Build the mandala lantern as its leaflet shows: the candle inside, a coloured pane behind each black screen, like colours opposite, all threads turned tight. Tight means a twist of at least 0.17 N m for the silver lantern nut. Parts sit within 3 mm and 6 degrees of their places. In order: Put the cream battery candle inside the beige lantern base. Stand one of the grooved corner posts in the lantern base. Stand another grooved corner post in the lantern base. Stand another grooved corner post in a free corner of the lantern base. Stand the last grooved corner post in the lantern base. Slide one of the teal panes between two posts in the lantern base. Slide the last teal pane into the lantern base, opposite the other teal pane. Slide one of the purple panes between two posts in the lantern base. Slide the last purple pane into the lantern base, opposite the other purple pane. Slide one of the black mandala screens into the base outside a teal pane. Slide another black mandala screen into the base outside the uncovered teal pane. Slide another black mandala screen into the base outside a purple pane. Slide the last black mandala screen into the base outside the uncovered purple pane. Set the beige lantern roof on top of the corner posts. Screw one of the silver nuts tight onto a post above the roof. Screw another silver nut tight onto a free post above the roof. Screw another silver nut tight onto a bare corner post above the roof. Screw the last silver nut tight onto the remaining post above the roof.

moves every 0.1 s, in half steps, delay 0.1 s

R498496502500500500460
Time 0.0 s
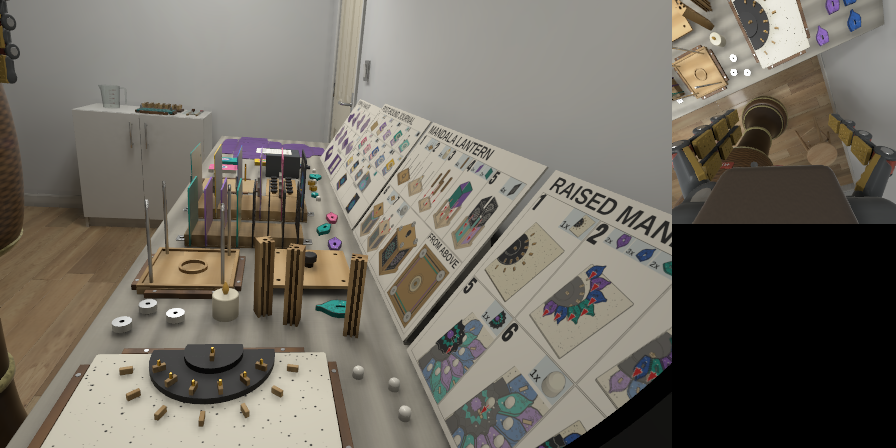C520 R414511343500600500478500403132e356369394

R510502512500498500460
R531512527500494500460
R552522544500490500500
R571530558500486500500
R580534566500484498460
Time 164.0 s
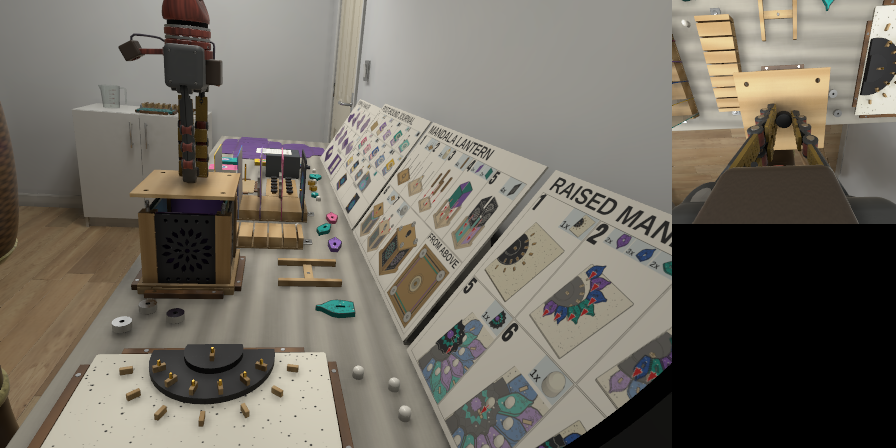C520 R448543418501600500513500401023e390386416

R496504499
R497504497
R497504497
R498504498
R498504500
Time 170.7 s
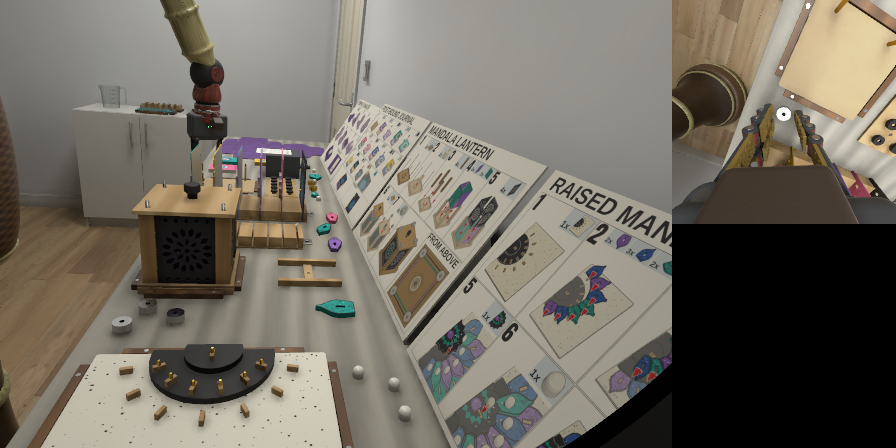C520 R421582532500600500581501558034e385425488

R497500497
hold
R498496498500500500480
hold
hold
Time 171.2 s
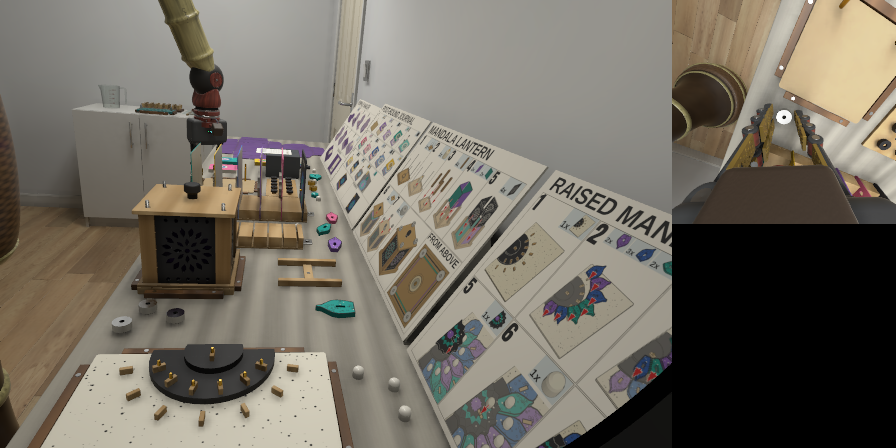C520 R421584532500600500581500558034e385425488

hold
hold
hold
hold
hold
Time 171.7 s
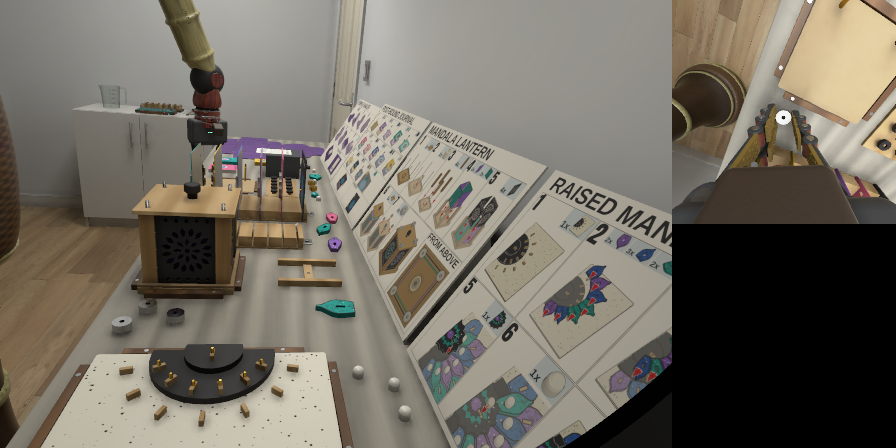C520 R421584532500600500581500558022e385425488

hold
hold
R496470499
R497444497
R498420500
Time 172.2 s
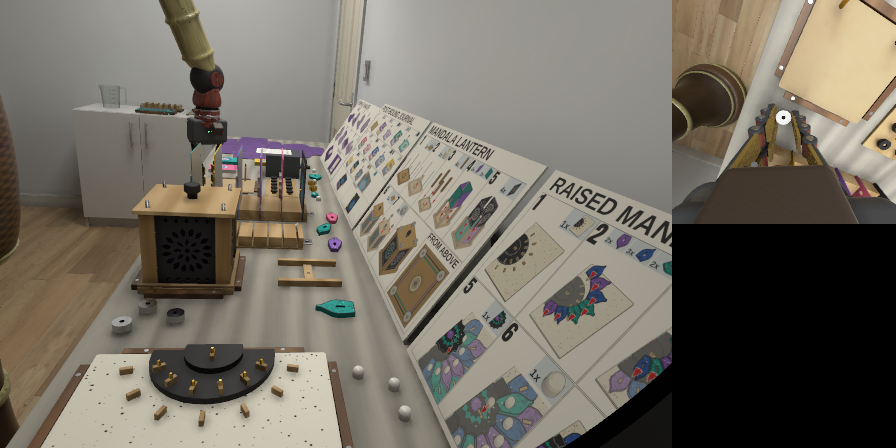C520 R421580532500600500581500558022e384421486

R497412497500500500500
R498406500
R498408498
R500408500
R500406498
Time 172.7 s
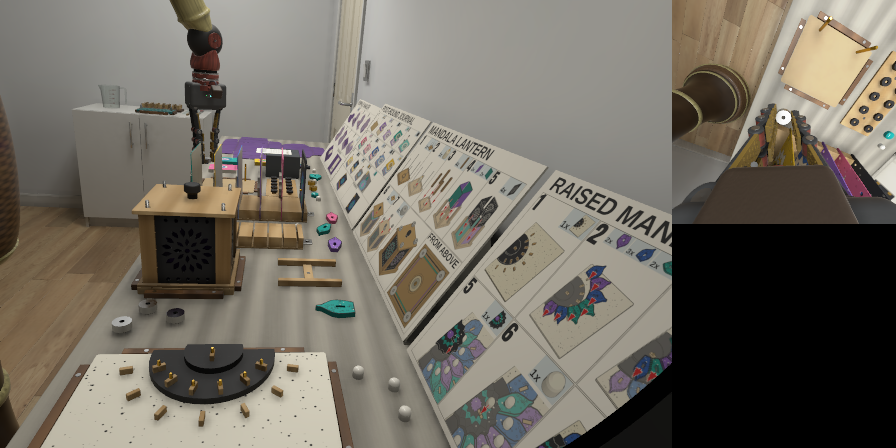C520 R421557531500600501581499558022e378403479

R499408487500498500500
R500416471500494500500
R503442439500486500500
R508472408498480502500
R509492391498476502500
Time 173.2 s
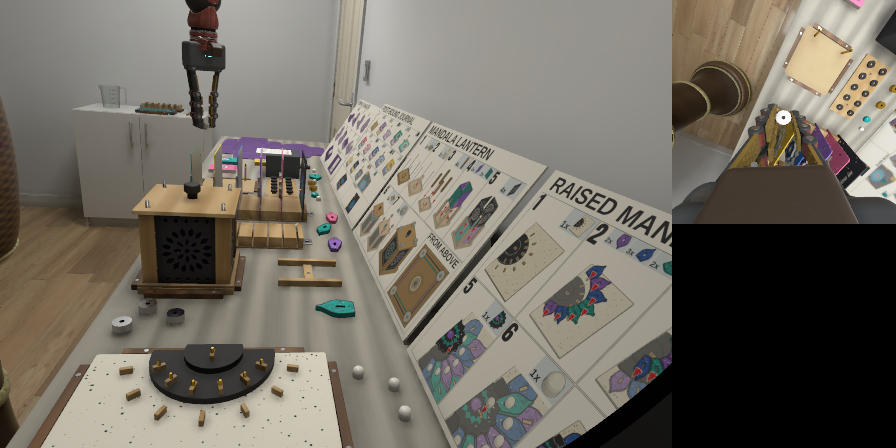C520 R422538525501600501578499563022e373391470

R509498390498476500500
R507500391498476500500
R505500391498474500500
R505502391498474500500
R507500389498476498500
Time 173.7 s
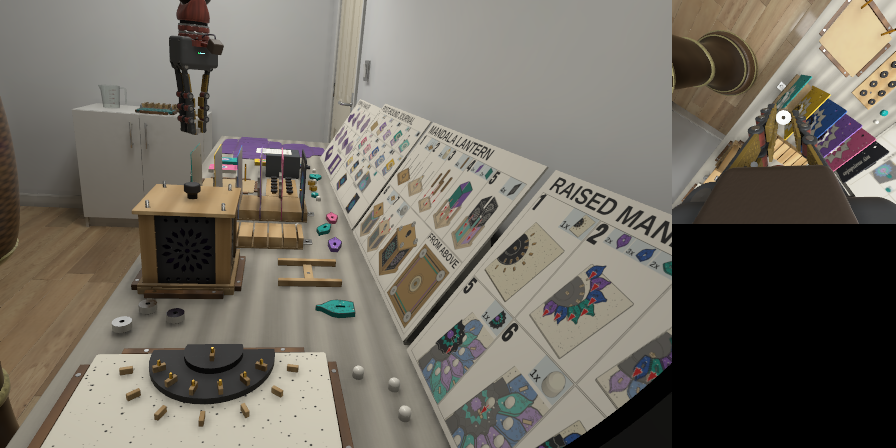C520 R425538492500600500559500581022e375383452

R507500389498476500500
R507500389498476500500
R507502389498474500500
R509500390498474500500
R509500391498476500500
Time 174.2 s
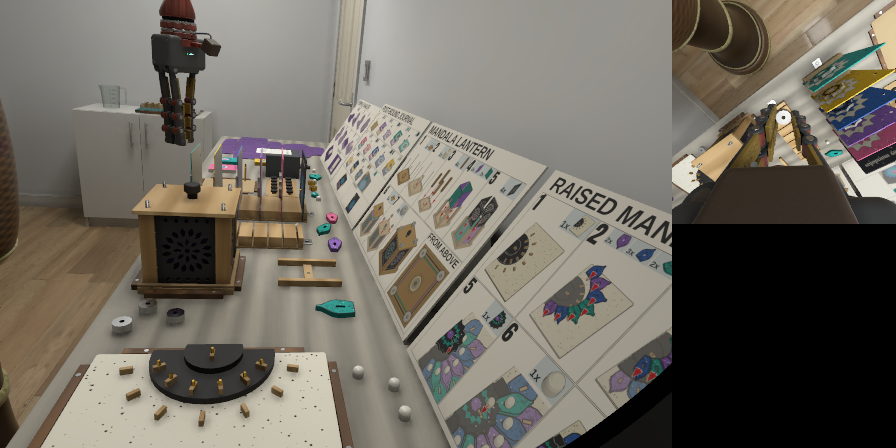C520 R428539462500600501539500592022e377380436

R509500391498476498500
R506500395498476498500
R506500403498478500500
R506500426498484500500
R504500452498488500500
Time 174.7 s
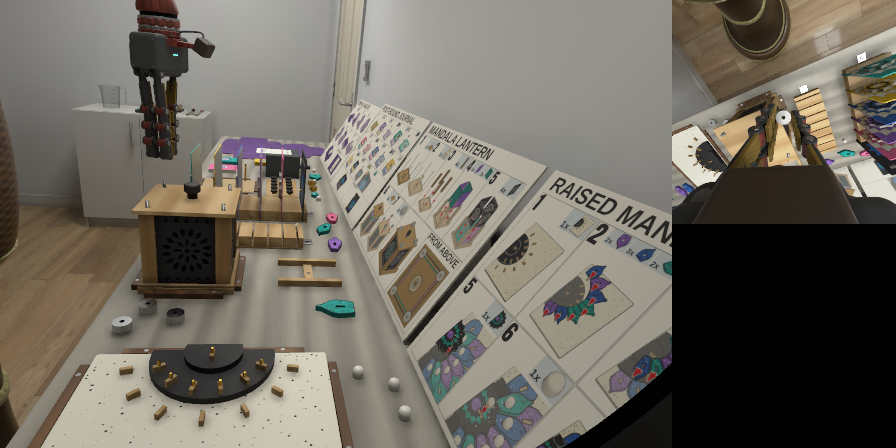C520 R430539434500600501518499598022e378379423

R501502476
hold
R498500500
hold
hold
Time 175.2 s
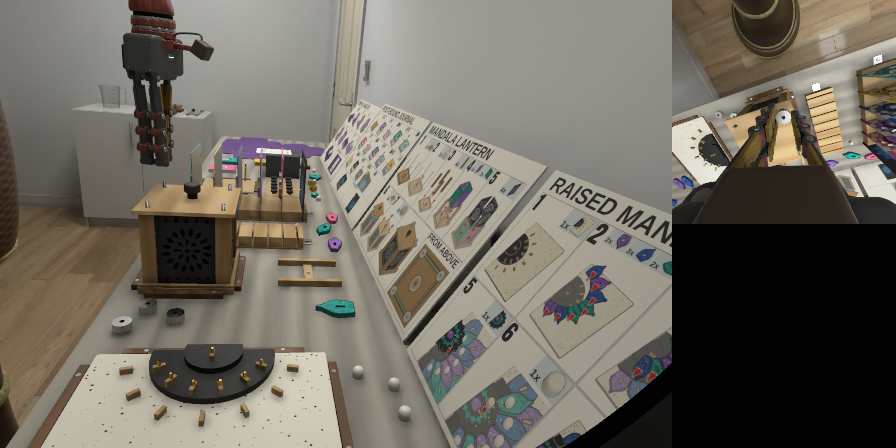C520 R431540430501600500515500599022e379380422

hold
R503510497
R507520497
R506522499
R502518500
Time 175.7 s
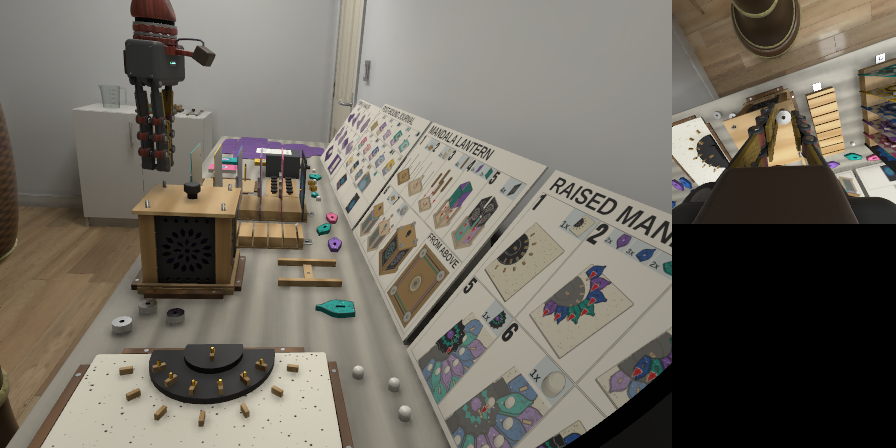C520 R432543430500600500515500599022e383383422

R498512500
R497506497
R497504497
R497506497
R498508500
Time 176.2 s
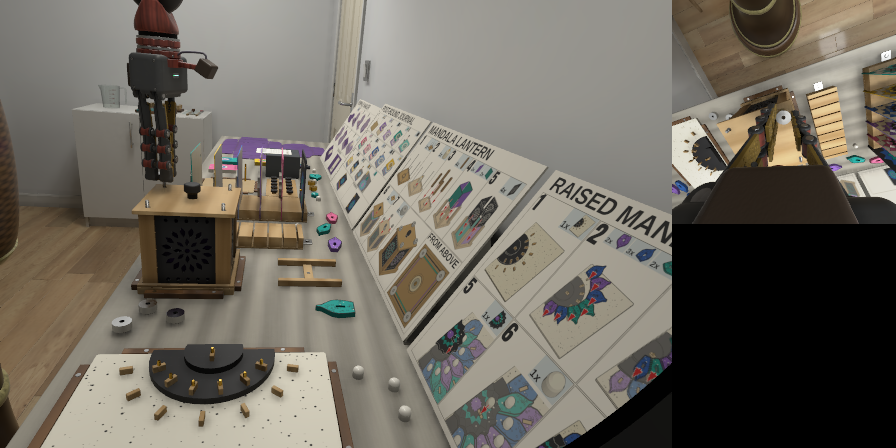C520 R433547430501600500515500599022e385385423

R498506500
R498502500
R498498498
hold
hold
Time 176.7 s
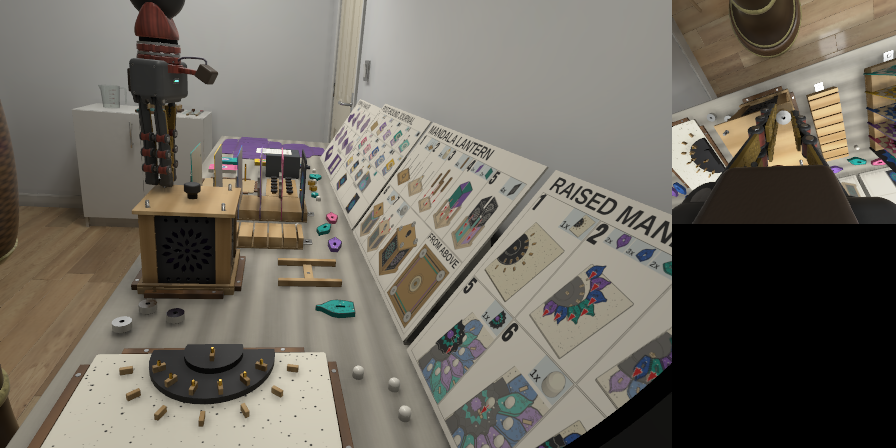C520 R433549430500600500515500599022e386385423

R498498498500548500500
R498498498500598500500
R498498498500616500500
R497498497500616500500
R497498497500616500500
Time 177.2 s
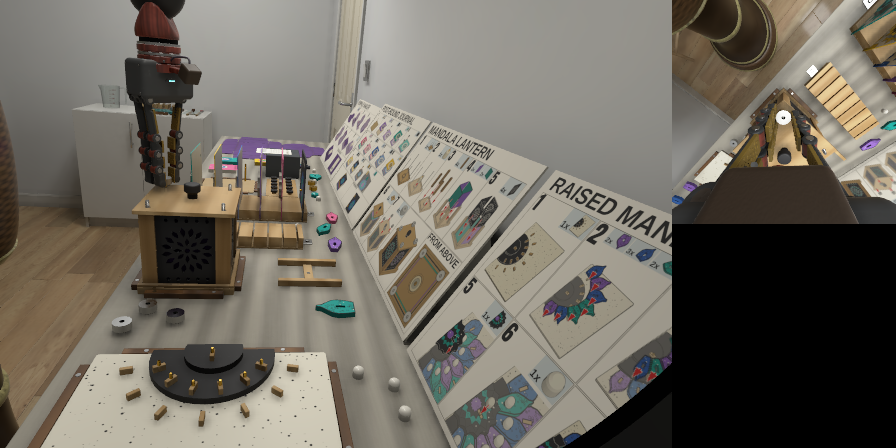C520 R433549430500600500567500575022e386386423

R497498497500616500500
R497498497500618500500
R497498497500618500500
R497498497500616500500
R497498497500616500500
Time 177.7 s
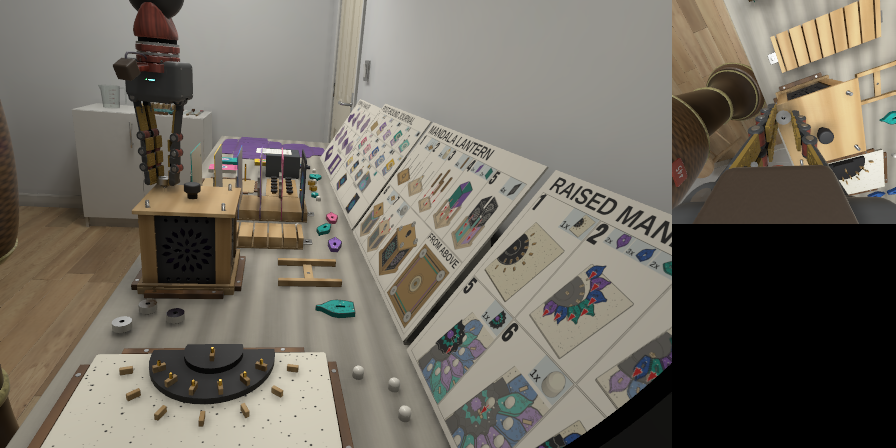C520 R432549429501600500593499463022e385385423

R497498497500616500500
R496498499500616500500
R496498499500616500500
R496498499500618500500
R496498499500618500500
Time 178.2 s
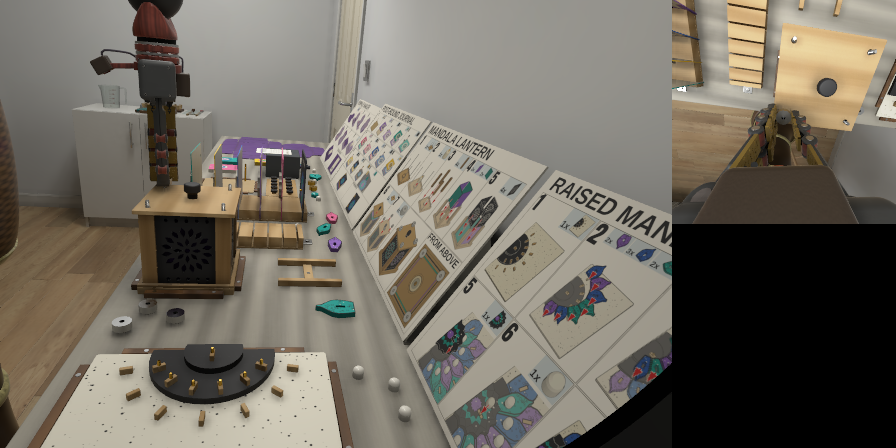C520 R432549429501600500509500400022e385385423

R496498499502616500500
R496498499502616500500
R498498500500616500500
R498498500500616500500
R498498500500618500500
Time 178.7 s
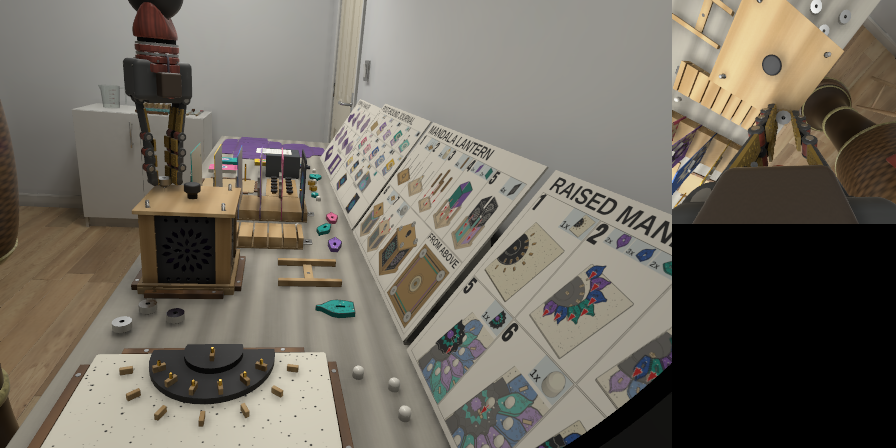C520 R432549430501600500415501447022e385385423

R498498500500618500500
R498498500500616500500
R498498500500616500500
R498498498500616500500
R498498498500616500500
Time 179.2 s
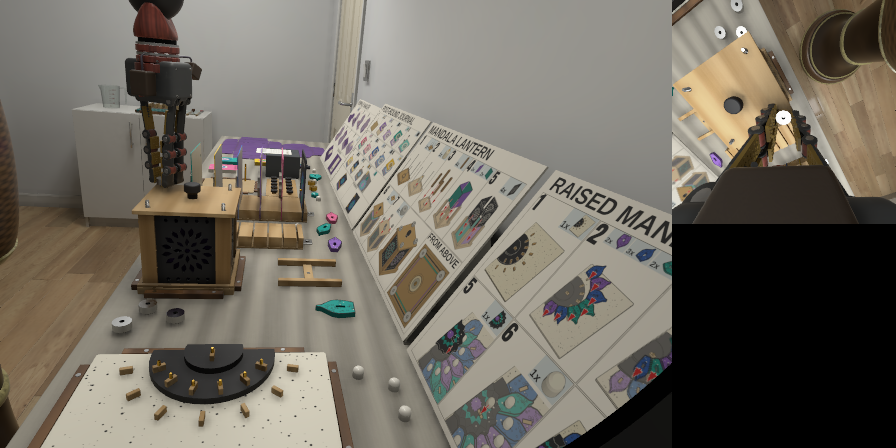C520 R432549430501600500415500552022e386385423

R498498498500610500510
R498498498500568500509
R498498498500524500500
hold
hold
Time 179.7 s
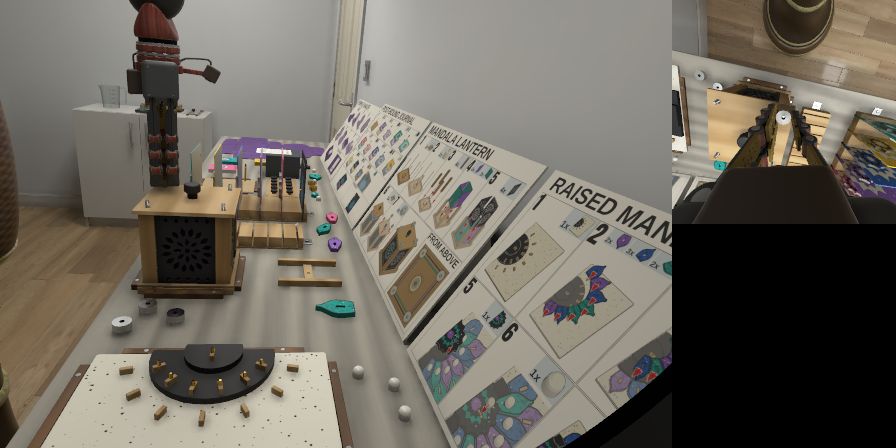C520 R432549430501600500462500593022e386385423

hold
R496498499500492500500
R496498499500452500500
R496496499500410500500
R496496499500392500500
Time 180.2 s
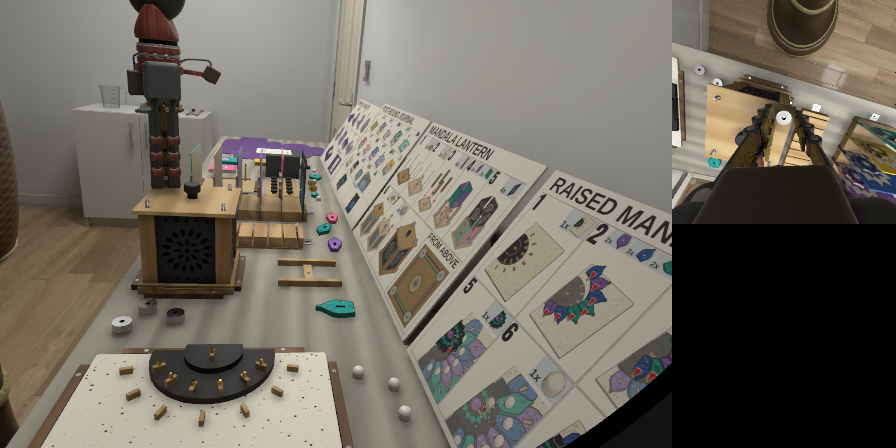C520 R432549430500600500449500586031e386386423

R496496499500388500500
R497498497502386500500
R497498497502388500500
R497496497500388498500
R497496497500388498500
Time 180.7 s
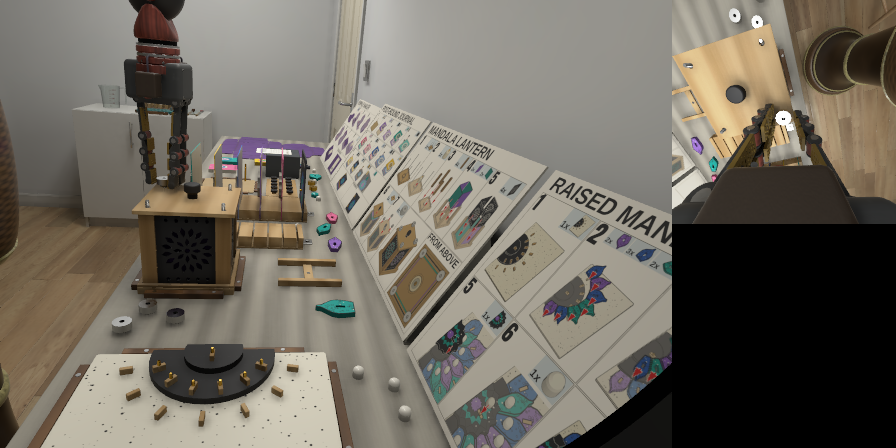C520 R432549430500600500401500488031e386386423

R497496497500388500500
R498498498500388500500
R500498498500388500500
R498496498500388500500
R498496498500386500500
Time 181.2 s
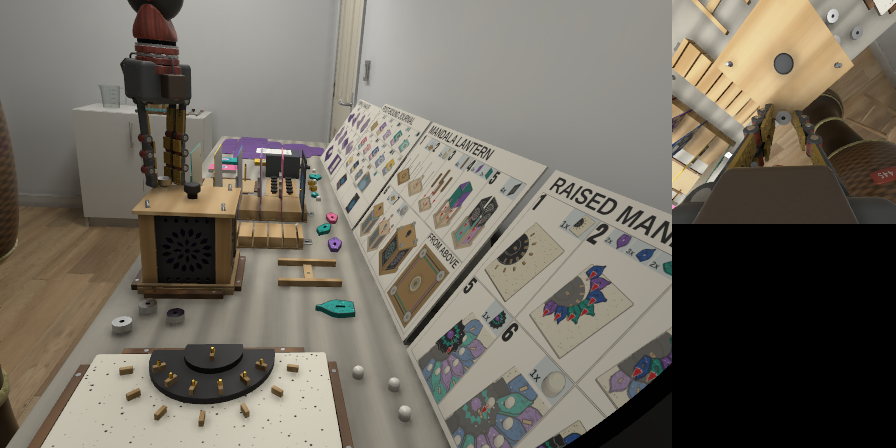C520 R432549430501600500453500412031e386386423

R497496497500386500500
R498498498500388500500
R498498498500388500500
R498498500500388500500
R498496500502388498500
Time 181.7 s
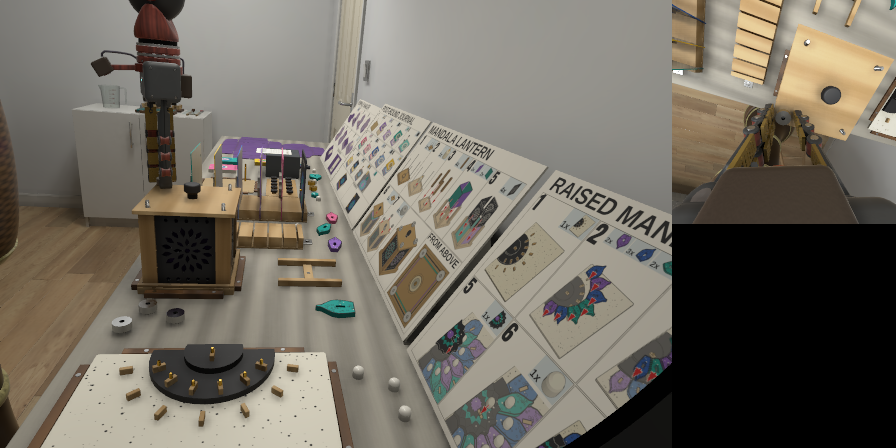C520 R432549429500600500564500423031e386386423

R498496500502388498500
R497496497500388500500
R498496500498388500500
R498498500500388498500
R498498500500388498500
